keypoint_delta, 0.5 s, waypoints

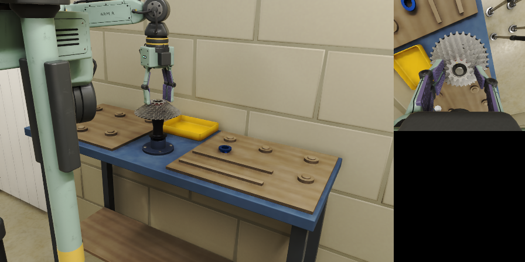R -109 253 967, 0 100 0, -78 0 -63, 61. Base. Camera 424, 1 35 94, 100 -3 0

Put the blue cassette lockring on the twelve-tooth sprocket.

R510487499485501497517501503
